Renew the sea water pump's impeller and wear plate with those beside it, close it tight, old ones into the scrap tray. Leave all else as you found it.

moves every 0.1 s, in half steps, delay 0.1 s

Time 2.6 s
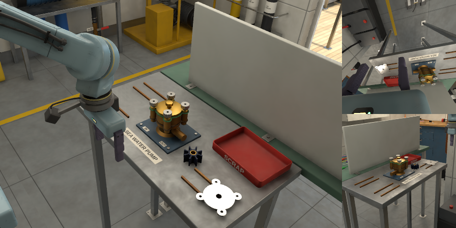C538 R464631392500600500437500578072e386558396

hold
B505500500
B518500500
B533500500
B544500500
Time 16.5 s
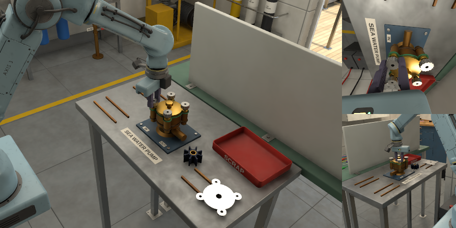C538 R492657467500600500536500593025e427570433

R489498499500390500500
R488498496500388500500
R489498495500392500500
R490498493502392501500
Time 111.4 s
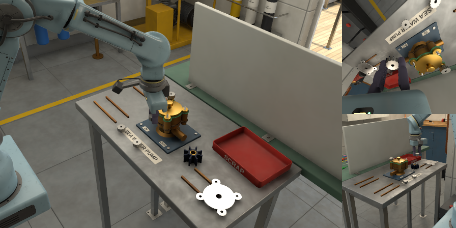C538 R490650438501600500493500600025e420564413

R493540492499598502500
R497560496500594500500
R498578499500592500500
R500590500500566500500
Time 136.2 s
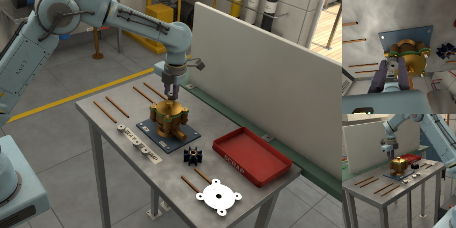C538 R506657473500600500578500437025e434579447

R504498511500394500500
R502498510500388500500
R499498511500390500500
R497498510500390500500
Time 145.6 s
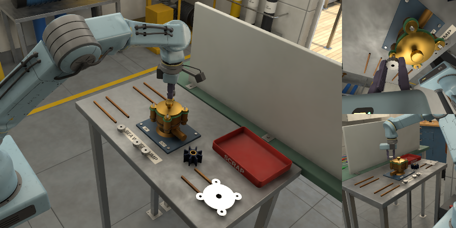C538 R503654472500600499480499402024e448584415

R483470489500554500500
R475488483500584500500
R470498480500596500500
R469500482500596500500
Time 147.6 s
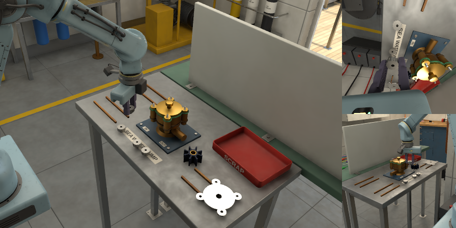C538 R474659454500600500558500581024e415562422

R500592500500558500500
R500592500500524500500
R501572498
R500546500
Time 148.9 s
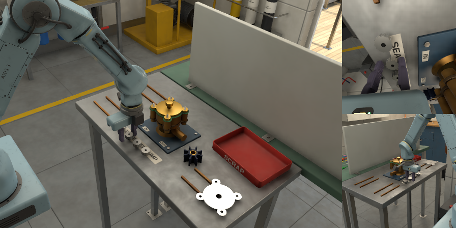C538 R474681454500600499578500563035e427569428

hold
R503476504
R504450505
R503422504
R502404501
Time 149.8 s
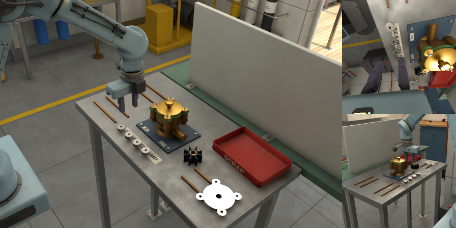C538 R477650456501600500569500572035e413561422

R545482518500426500500
R542496519500424500500
R541500521500424500500
R544502520500424500500
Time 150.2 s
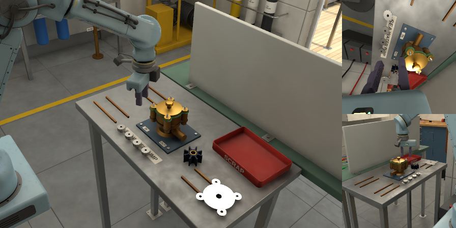C538 R486648460500600500519500598035e421565422

R542502519500422500500
R542502519500422500500
R542500519500424500500
R538502517500430500500
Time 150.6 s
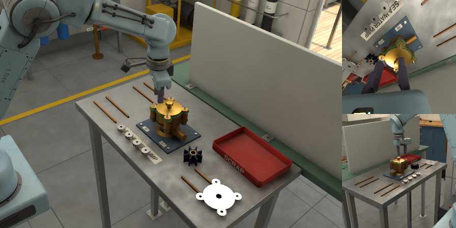C538 R495648464500600500461500592035e431570422

R528512512500448500500e534524495
R518520509501468498500e526518493
R508514502501486498500
R502506501
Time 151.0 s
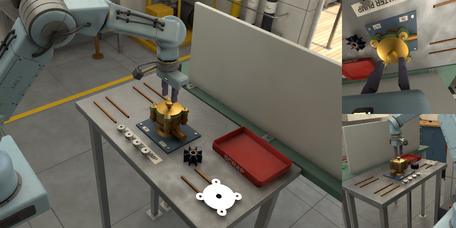C538 R500651466500600500437500578035e436574421

hold
hold
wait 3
R500516500
R500530500500500500493
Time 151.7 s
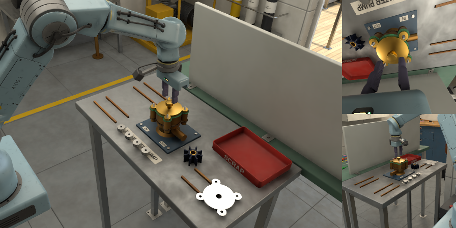C538 R500651466501600500437500578035e437575422

R504528497
R505518494
R504510493
hold
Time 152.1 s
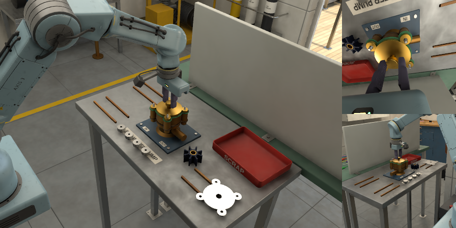C538 R501656465500600500437500578028e438576421

hold
R500500500500500500484
hold
hold
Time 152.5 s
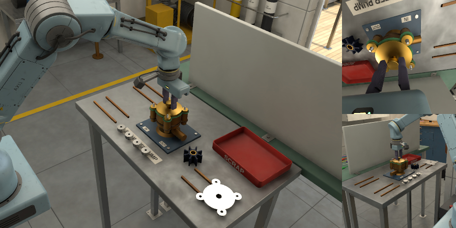C538 R501657465500600500437500578024e438576421

hold
hold
hold
hold
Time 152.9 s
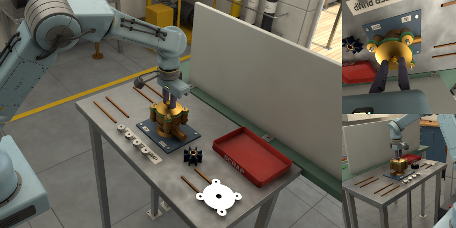C538 R501657465500600500437500578023e438576421

hold
R500488500
R500474500
R500464500
R498460504
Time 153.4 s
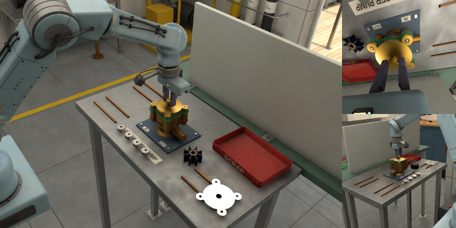C538 R501653465500600500437500578023e437575421

R491458513
R477458528
R458472548
R444490566
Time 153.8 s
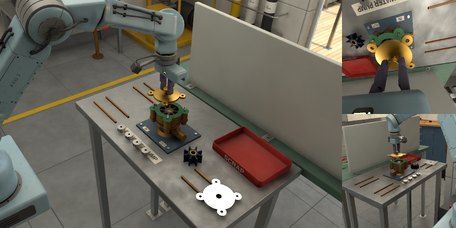C538 R496645471500600500437500578023e433572424

R437498576
R433498578
R433496578
R433498578e486500531
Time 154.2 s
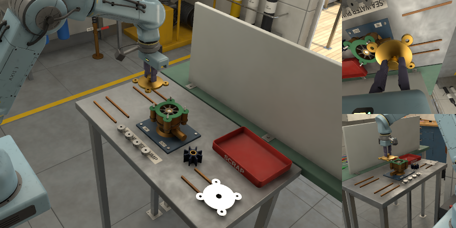C538 R481645488500600500437500578023e428570431

R436498577
R437498576
R434500576
R439510572
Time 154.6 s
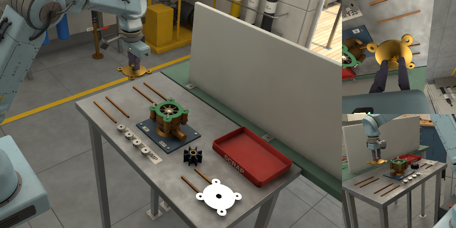C538 R467645506500600500437500578023e425571440

R453540557
R468572537
R485592517
R496596503
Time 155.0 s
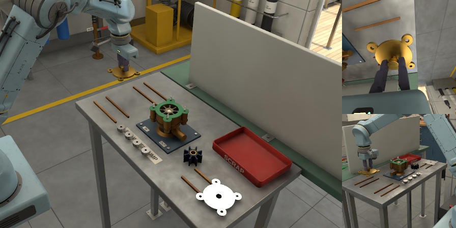C538 R459660515500600500437500578023e427575448

R501590498
R501582498e533530519
R500556500
R501530498
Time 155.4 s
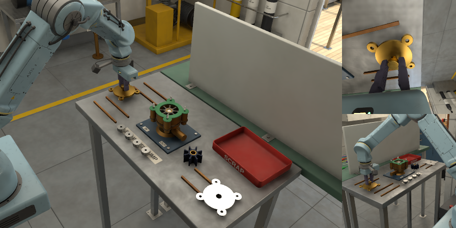C538 R460678515500600500437500578023e433582452

R499512497
hold
hold
R500498500
hold
hold
hold
R500500500500500500511
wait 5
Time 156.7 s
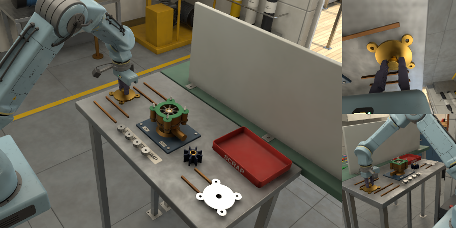C538 R459679515500600500437500578023e434582452

hold
hold
hold
hold
R497482501
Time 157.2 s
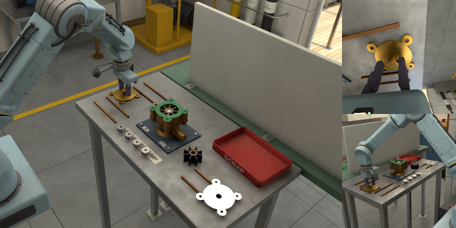C538 R459679515500600500437500578034e434582452

R495458504
R495432504
R500414500
R505406491500502500500
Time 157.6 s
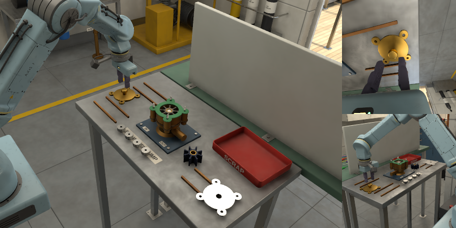C538 R459665515500600500437500578034e429577449

R511412483500508500500
R530440459500520500500
R547470434499532502500
R556490421499538502500
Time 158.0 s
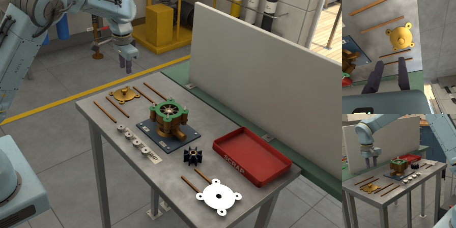C538 R465651506500600500450500586034e425571442

R554498420500540500500e506488458
R555500418500540500500
R558500417500540500500
R554500420500538500500
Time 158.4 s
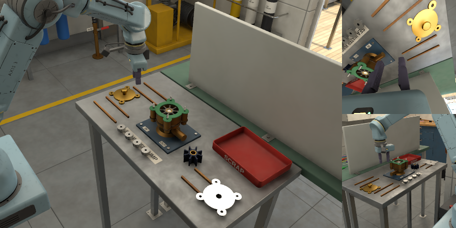C538 R477651488500600500478500598034e426569433

R555500418498538499500
R553502422498538499500
R547506434500532500503
R531518457500522500500
